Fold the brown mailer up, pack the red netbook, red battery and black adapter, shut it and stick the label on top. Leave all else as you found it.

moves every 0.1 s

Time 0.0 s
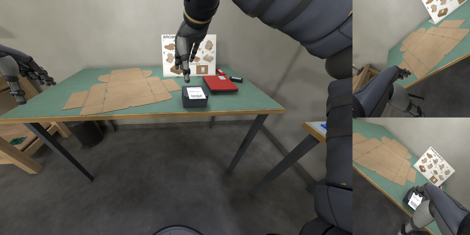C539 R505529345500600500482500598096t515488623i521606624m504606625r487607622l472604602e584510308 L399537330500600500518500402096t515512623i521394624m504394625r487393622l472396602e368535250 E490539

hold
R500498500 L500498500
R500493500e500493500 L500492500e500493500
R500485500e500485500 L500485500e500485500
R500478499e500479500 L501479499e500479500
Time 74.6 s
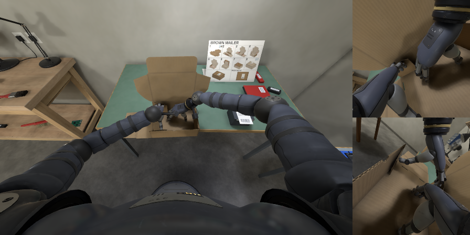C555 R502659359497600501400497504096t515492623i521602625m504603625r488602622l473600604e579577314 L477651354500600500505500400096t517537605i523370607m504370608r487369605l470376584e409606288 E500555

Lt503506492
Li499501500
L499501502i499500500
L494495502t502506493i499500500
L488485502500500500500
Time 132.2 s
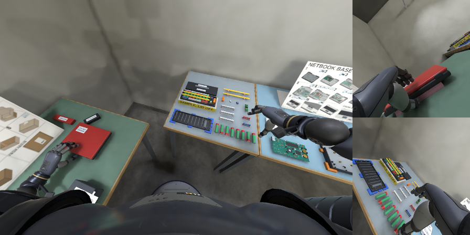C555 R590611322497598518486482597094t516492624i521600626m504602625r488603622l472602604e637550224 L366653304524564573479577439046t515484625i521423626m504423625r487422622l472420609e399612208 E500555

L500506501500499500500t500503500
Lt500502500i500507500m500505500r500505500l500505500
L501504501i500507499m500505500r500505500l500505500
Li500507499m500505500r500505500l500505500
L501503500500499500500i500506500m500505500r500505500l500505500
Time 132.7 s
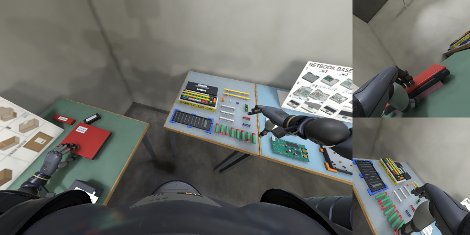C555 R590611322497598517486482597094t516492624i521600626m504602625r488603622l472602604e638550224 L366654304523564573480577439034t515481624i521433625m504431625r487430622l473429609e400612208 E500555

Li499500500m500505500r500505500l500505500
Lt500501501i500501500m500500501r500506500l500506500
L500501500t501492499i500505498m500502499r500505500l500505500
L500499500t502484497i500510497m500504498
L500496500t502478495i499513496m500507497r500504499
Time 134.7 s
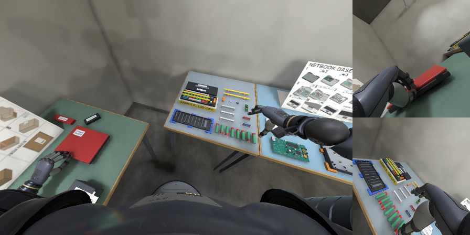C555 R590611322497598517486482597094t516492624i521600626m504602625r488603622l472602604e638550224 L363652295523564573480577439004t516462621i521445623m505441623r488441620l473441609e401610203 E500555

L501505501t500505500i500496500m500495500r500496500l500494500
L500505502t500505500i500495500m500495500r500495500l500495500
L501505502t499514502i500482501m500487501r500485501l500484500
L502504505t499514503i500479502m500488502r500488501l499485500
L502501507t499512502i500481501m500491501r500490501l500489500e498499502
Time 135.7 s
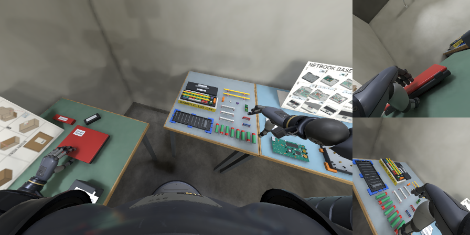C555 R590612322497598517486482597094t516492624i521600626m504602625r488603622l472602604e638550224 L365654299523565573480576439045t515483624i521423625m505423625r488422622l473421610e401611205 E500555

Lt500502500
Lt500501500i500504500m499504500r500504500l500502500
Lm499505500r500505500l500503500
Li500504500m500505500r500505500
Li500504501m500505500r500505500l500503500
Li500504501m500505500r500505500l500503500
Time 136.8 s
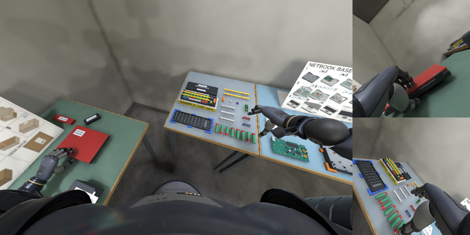C555 R590612322497598517486482597094t516492624i521600626m504602625r488603622l472602604e638550224 L365654299523564573480577439033t515483624i521436626m504435626r488436622l473430610e400611205 E500555

Lt501486498i500506497m500503498l500510500
Lt502478496i499510496m500505498
Lt502475495i499511497m500506498r500504498
Li500511497m501508498r500505498
Ll500501500
Li500512496
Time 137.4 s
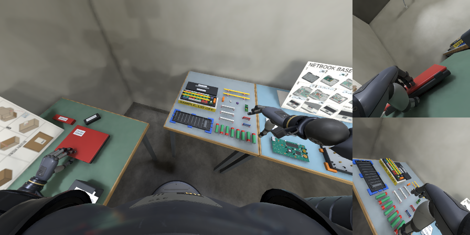C555 R590612322497598517486482597094t516492624i521600626m504602625r488603622l472602604e638550224 L365654299523564573480577439030t515481624i521437625m504435626r487439622l473440610e401611205 E500555

Lm500508497
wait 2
L500502501
hold
L500501501501500499500
L500501501503500498500
L500500501505500498500
L500499501505500498500t501476494i499510497
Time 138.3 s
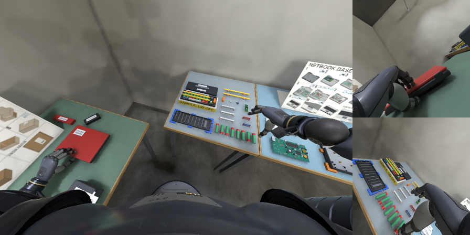C555 R590612322497598517486482597094t516492624i521600626m504602625r488603622l472602604e638550224 L365654299524560576482580443027t515480624i521439625m504437625r487440621l473440610e402613207 E500555

L500497501505499498500e507508508
L500495500506500498500
L500494500506500498500
L500493501505500498500
L500493501504500499500
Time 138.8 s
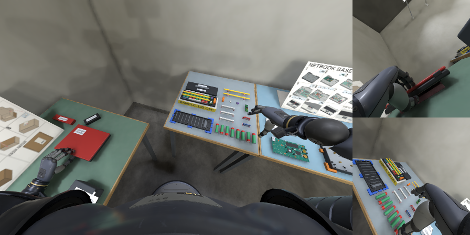C555 R590612322497598517486482597094t516492624i521600626m504602625r488603622l472602604e638550224 L365651299526551582485586452023t515477624i521439625m504439624r487441621l473440610e404616210 E500555

L500492501503500499500t501480495m500503499r501504499
L501492500502500499500e505504501
L501493500502500499500r501505498e506505502
L500496500t501478494i499513496m500507498l500504500e503503502
hold
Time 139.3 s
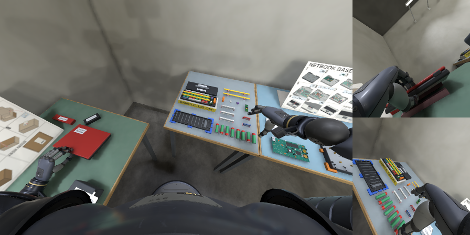C555 R590612321497598517486482597094t516492624i521600626m504602625r488603622l472602604e638550224 L365648300526547584486588455021t515476624i521440625m504440624r488441621l473441610e406617211 E500555

Lm501506499
Lm501505499
L500499500
L500497500498500500500i500511496r500503499
L500494500497500501500
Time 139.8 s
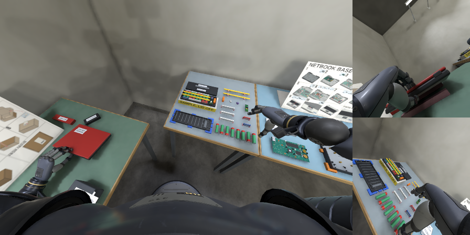C555 R590612321497598517486482597094t516492624i521600626m504602625r488603622l472602604e638550223 L365647300526548583486588454021t515476624i521441625m504440625r488441621l473444610e406617211 E500555

L500493499496500502500
L500492499495500502500
L500491500494499502500
L500490500493500502500
L501488501493500502500
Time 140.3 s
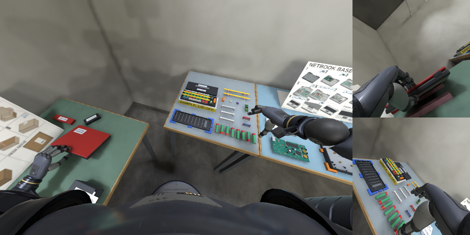C555 R590612321497598517486482597094t516492624i521600626m504602625r488603622l472602604e638550224 L365644300525557579483582446021t515476624i521441625m504440625r488441621l473444610e405614205 E500555

L501486503492500502500
L501486504492500502500
L502486505492500503500
L502486506492500503500
L503487506493500502500e488484490
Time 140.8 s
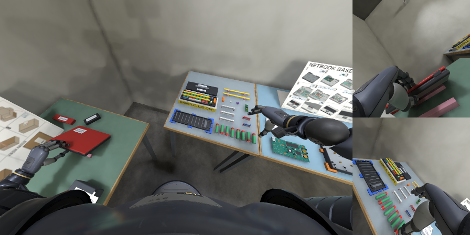C555 R590611321497598517486482597094t516492624i521600626m504602625r488603622l472602604e638550224 L366638302522569569479572434021t515476624i521441625m504440626r488442621l473444610e400608199 E500555

L502492503496500501500
L501496500
hold
hold
L502490508494500503500
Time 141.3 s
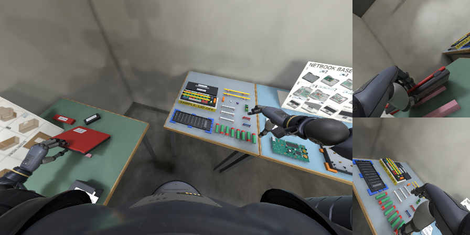C555 R590611321497598517486482597094t516492624i521600626m504602625r488603622l472602604e638550224 L366636303521573566479569431020t515476624i521441625m504440626r488442621l473444610e398605198 E500555

L505481517487500505500
L507478521484500505500
L508480521485500505500
L508482522485500505500
L508484523485499505500e466461519
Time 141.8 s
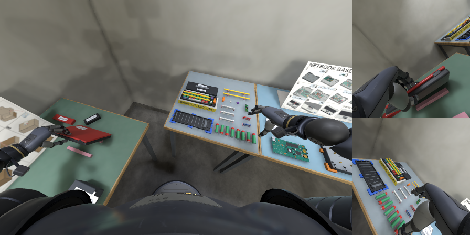C555 R590611322497598517486482597094t516492624i521600626m504602625r488603622l472602604e638550224 L369626314513590542473544414020t515476624i521441625m504440626r488442621l473444610e381585199 E500555

L509485525485499505500e470466526
L509485527485500504500e473470532
L510487529485500504500e476474539
L509490528486499505500t502478493m500506497e481480539
L506494517492499503500
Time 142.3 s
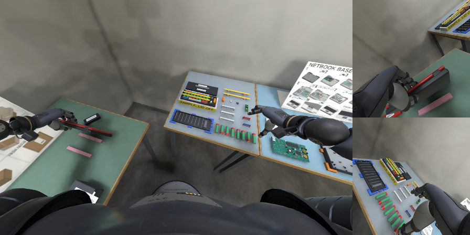C555 R590611321497598517486482597094t516492624i521600626m504602625r488603622l472602604e638550223 L374621327505599516470517406019t515475623i521440625m504440626r487441621l473444610e367570217 E500555

L502497505
L500498499
hold
L500500500t501485496i499509497m500505498
L500503502502500500500t500495499i500503499m500502499r500501500
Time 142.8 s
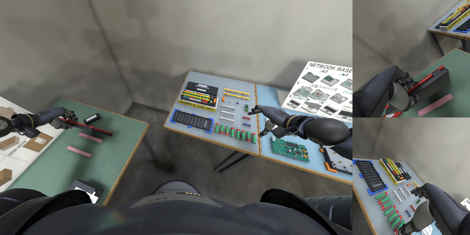C555 R590611322497598517486482597094t516492624i521600626m504602625r488603622l472602604e638550224 L374621328505598517471517406020t515475623i521440626m504440626r487441621l473444610e366569219 E500555

L500508503503499499500t500501500i500499500m500499500r500499500l500499500e504512498
L500513503504499499500t500502500i500498500m500498500r500497500l500497500e505515499
L501515504503499499500t500502500i500496500m500496500r500496500l500496500e504513500
L501514505503500499500t500503500i500495500m500495500r500495500e502508502
L502512505502500499500t500506500i500490500m500489500r500490500l499488500
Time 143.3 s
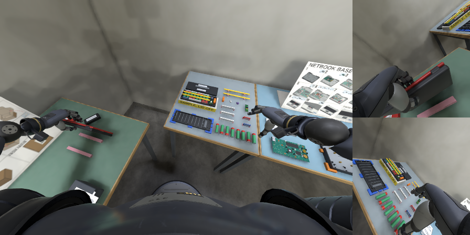C555 R590612321497598517486482597094t516492624i521600626m504602625r488603622l472602604e638550224 L374627330506597523472524407030t515480624i521435626m504435626r487436621l473440610e368574219 E500555

Lt500506501m500491500r500491500l500489500
L501502501r500493500
Lm500499500l500493499
Lt500498500
Lt500496500i500505500m500505500r500504500l500504500
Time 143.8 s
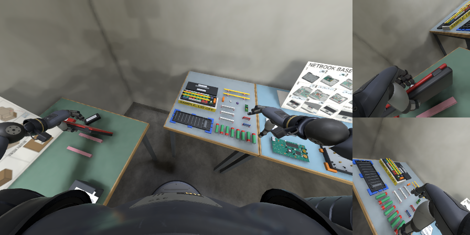C555 R590612322497598517486482597094t516492624i521600626m504602625r488603622l472602604e638550224 L375628331506597523472524407043t515486625i521428626m504428626r487427622l473426609e368575220 E500555

Lm500506500r500505500l500505500
Lt500497500i500506500m500506500r500505500l500505500
Li500506500m500506500r500505500l500505500
Li500506500m500506500r500505500l500505500
Li500506500m500506500r500505500l500505500
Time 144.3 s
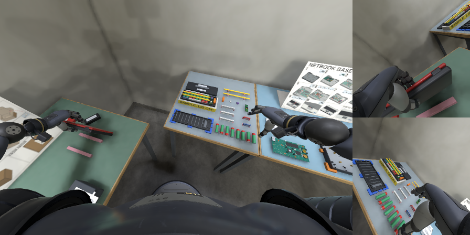C555 R590612322497598517486482597094t516492624i521600626m504602625r488603622l472602604e638550224 L375628331506597523472524407032t515484625i521438626m504438626r487436622l473435609e368575220 E500555

Li500506500m500506500r500505500l500505500
Li500506500m500506500r500505500l500505500
Li500506500m500506500r500505500l500505500
Li500506500m500506500r500505500l500505500
Lt500492499i500503499m500501499r500508500l500508500
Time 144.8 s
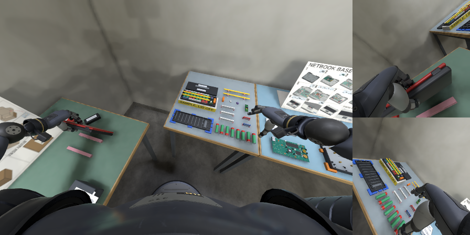C555 R590612322497598517486482597094t516492624i521600626m504602625r488603622l472602604e638550224 L375628331506597523472524407023t515484625i521446626m504447626r487444622l473443609e368575220 E500555

Lt501479496i499507496m500503497r500508500
Lt503465490i499514493m501506496
Lt504457484i498521489m501511494r501506497
Lr502508496
Lt504458484i497523489m501513494l500502500
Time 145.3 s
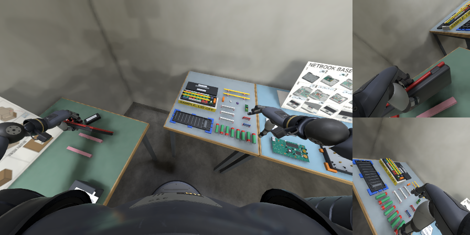C555 R590612321497598517486482597094t516492624i521600626m504602625r488603622l472602604e638550224 L375628331506597523472524407018t515479624i522446625m504446625r487447622l473449609e368575220 E500555

Lt504458484
Ll501503499
hold
hold
hold
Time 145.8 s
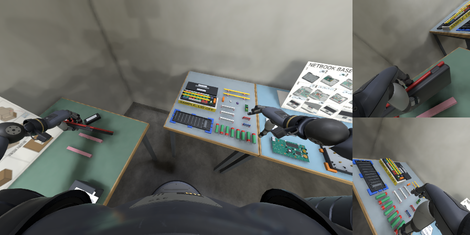C555 R590612322497598517486482597094t516492624i521600626m504602625r488603622l472602604e638550224 L375628331507597523472524407018t516480624i521447625m508447625r488449622l473451609e368575220 E500555

hold
L500498500
L501492503498500500500
L501484504496500501500
L499476497495500502500
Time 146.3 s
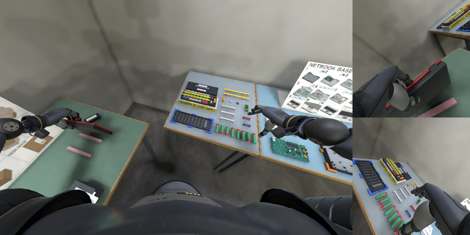C555 R590612321497598517486482597094t516492624i521600626m504602625r488603622l472602604e638550223 L375626331506598520472521406018t518479624i521446626m508447625r488450622l473451609e367573221 E500555

L497471488496500502500t501458484i498524488m497513493
L495468479496500501500
L494469478497500501500
L496480485498500501500
Lt500458484m500512494
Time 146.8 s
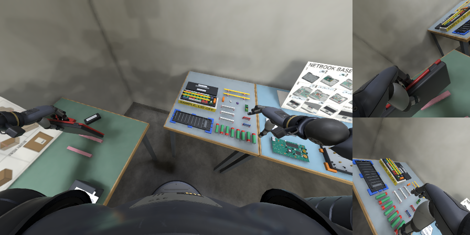C555 R590611322497598517486482597094t516492624i521600626m504602625r488603622l472602604e638550224 L372613323504599514471514405018t518479624i522445626m505447625r488450622l473451608e369574216 E500555

hold
hold
hold
hold
L501496499
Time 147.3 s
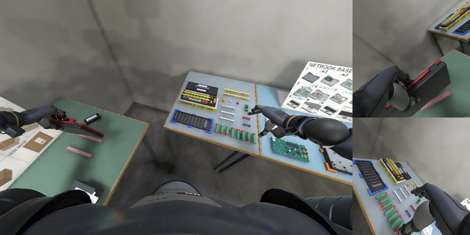C555 R590612321497598517486482597094t516492624i521600626m504602625r488603622l472602604e638550224 L372613323504599513471514405018t517479624i522445626m505447626r488449622l473451608e369573216 E500555

L502496499
hold
hold
hold
Lt499458484m499512493l501500500 E507499
E525495
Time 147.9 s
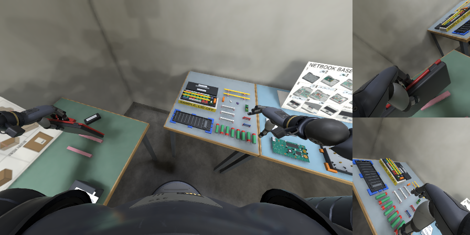C555 R590612321497598517486482598094t516492624i521600626m504602625r488603622l472602604e638550223 L373613323504599513471514405018t517479624i522445626m504447626r488449622l474451609e369574216 E500555

E554490
Lm502510495l501501500 E586484
Ll499500500 E615478
E638474
E653471
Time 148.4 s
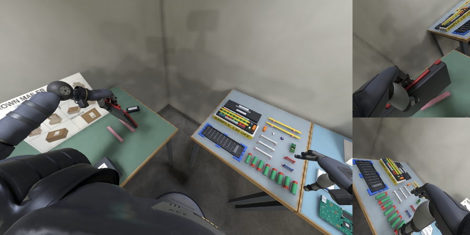C550 R620613271505598517531482594094t516492624i521600626m504602625r488603622l472602604e619552162 L426614369510599510432514428018t517479624i522445626m502447626r488449622l473451609e374575275 E526550

Lt498458483l500501500 E659470
E655470
E642473
Lt498459484m503511494l502502499 E620477
E591483
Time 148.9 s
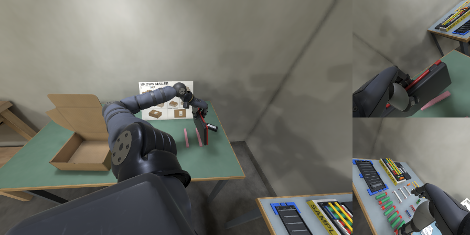C541 R612616172516598508588482543094t516492624i521600626m504602625r488603622l472602604e533554096 L546617379514599500401514498018t516479624i522446626m503447626r488449622l473451609e443578350 E572542

E557489
hold
hold
hold
hold
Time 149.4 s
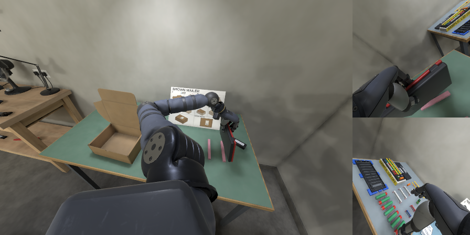C539 R598617151517598505595482525094t516492624i521600626m504602625r488603622l472602604e506555092 L574618367514599498403514518018t516479624i522446626m505447626r488449622l474451609e468579359 E583539

hold
hold
L480489496500495500500e483517486
L460481492500491500500l502501499e468528473
L450477490500489500500e466534465
L450477490501489500500
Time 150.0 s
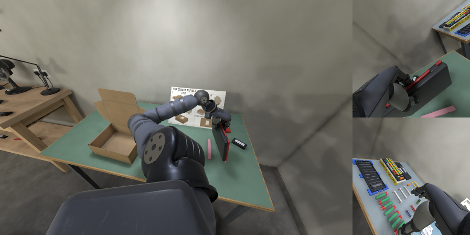C539 R598616151517598505595482525094t516492624i521600626m504602625r488603622l472602604e507555092 L559611364514599500401514505018t516479624i522446626m505447626r488449622l475451609e458588349 E583539

L452478490501489500500e473525464
L453479490500489500500e477524463
L453480491500489500500
L451481491500489501500
L450485490500489501500e485519462
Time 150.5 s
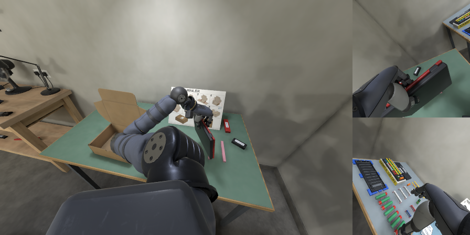C539 R598617151517598505595482525094t516492624i521600626m504602625r488603622l472602604e506555092 L533602360514599504402515485018t516479624i522446626m505447626r488449622l475451609e444599329 E583539

L449490489500489500500e488521456
L450492489499489500500e484513455
L449493490500489501500
L449493490500488501500
L449492490500488501500e496511460
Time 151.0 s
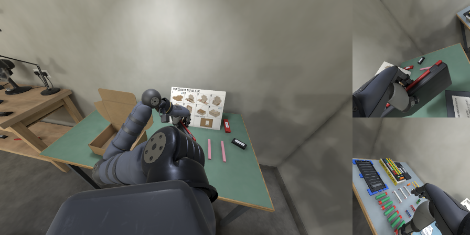C539 R598617151517598505595482525094t516492624i521600626m504602625r488603622l472602604e506555092 L506599355513599507408515464018t516479624i522446626m505447626r488449622l475451609e437606304 E583539

L449492490500489500500t497459484l502500499e502512463
L449493490500489500500e498505462
L449493490500489501500
L449492492500489501500l500499500
L450494500500488500500
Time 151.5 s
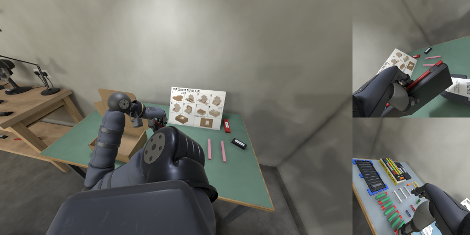C539 R598617151517598505595482525094t516492624i521600626m504602625r488603622l472602604e507555092 L479596351512599510418515445018t515479624i522446626m505447626r488448622l475449608e436608284 E583539

L451497509500488500500e499500489
L452499516500489500500e500502499
L453500519500489500500
L452500520500488501500e497497505
L452500519500488501500r501509496e497497508
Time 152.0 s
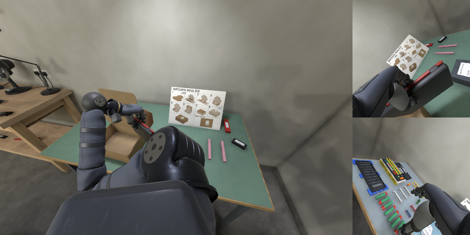C539 R598617151517598505595482525094t516492624i521600626m504602625r488603622l472602604e507555092 L454597359510599512432515428018t515479624i522446626m505447626r488448622l475448608e436607281 E583539

L453499519500489500500e494494509
L453499519501488500500
L453499520501488501500
L453499519501488501500t499459484r502510495l499500500
L453499519501488501500
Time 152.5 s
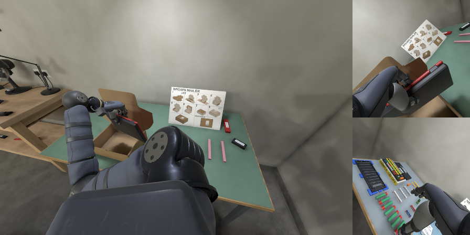C539 R598617151517598505595482525094t516492624i521600626m504602625r488603622l472602604e507555092 L428599370507599514449516415018t515479624i522446626m505447626r487448622l475448608e432603285 E583539

L453499519501488501500
L453499520500489501500l498499500
L456499519500489501500e493487516
L473498512501493501500e497493511
hold
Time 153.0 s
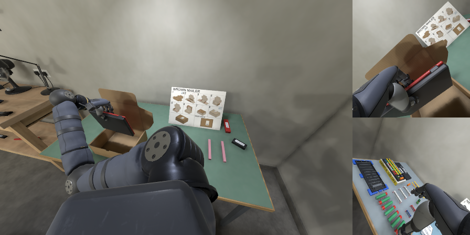C539 R598617151517598505595482525094t516492624i521600626m504602625r488603622l472602604e507555091 L408600378504599515464516408018t515479624i522446626m505447626r487448622l473447608e429597291 E583539

hold
hold
L501496499
hold
L500497501
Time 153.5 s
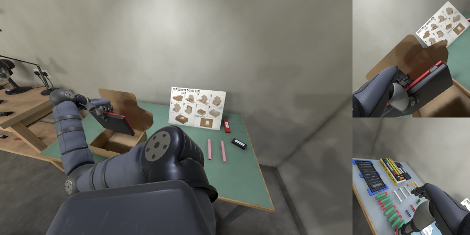C539 R598617151517598505595482525094t516492624i521600626m504602625r488603622l472602604e507555092 L408600378504599516464516408018t515479624i522446626m505447626r487448622l473447608e428597292 E583539

hold
hold
L501496499
hold
hold
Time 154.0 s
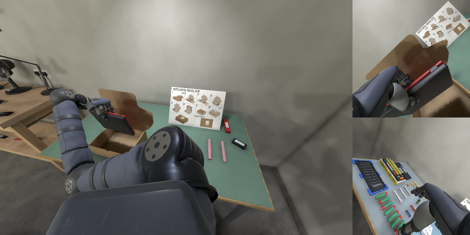C539 R598617151517598505595482525094t516492624i521600626m504602625r488603622l472602604e507555092 L408599378504599516463516408018t515479624i522446626m505447626r487448622l473447608e428597292 E583539

L504509510502497500500
L507521521503495499500
L507529521504496499500
L504529513505497499500
L501531503506498499500
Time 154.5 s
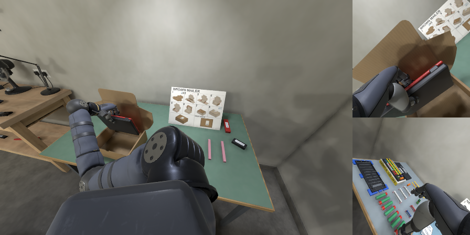C539 R598617151517598505595482525094t516492624i521600626m504602625r488603622l472602604e507555091 L410613386505597522470523407018t515479624i522446626m505447626r487448622l473447608e433604293 E583539

L500532496507499499500
L499530492507500498500
L499527492508500498500
L498522491509500498500t500459484r502511494
L498517488510500498500e519518491
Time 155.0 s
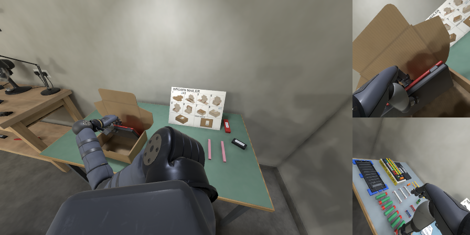C539 R598617151517598505595482525094t516492624i521600626m504602625r488603622l472602604e507555092 L410628384508594534471535411018t515479624i522446626m505447626r487448622l473447608e442615288 E583539

L496511484513500497500e520518491
L496510481516500496500e520517489
L495509480517500495500
L496508482516500496500
L497504488510500498500
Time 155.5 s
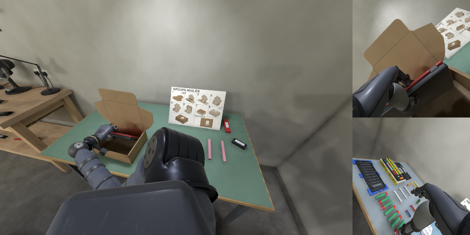C539 R598616151517598505595482525094t516492624i521600626m504602625r488603622l472602604e507555092 L408634376513579560475561425018t515479624i522446626m505447626r487448622l473447608e453623284 E583539

L499501495504500499500
hold
hold
hold
hold
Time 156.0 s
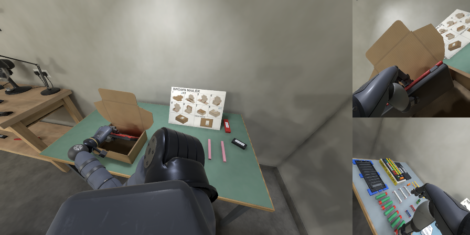C539 R598616151517598505595482525094t516492624i521600626m504602625r488603622l472602604e507555092 L408635375514578561475562426018t515479624i522446626m505447626r487448622l473447608e454623283 E583539

L500504499501500499500t499478495i498512495m500506497r501505497
L500510499502499498500t501500500i500501500m500501500r500501500
L499512498502499497500t500501500i500498500m500498500r500498500l500498500
L499513498502499498500t500501499i501497500m500497500r500497500l500497500
L498514499502499498500t499501499i500495500m500495500r500495500l500495500
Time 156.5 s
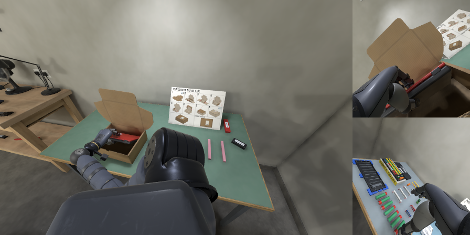C539 R598617151517598505595482525094t516492624i521600626m504602625r488603622l472602604e506555092 L407640375516576563478565427026t515485624i522444626m505445626r487446622l473445608e455624284 E583539

L498513499502499497500t500501499i500488500m500488500r500489500l500489500
L499513500500499498500t500506500i500483500m500485500r500480500l498483501
L500513501497499500500t500513500i500479500m500476500r500477500l498478502
L501514503494499501500t501520500i500474500m500474500r500476500l497473499
L501514505492500502500t501522497i499475499m500473499r500475500l499477496
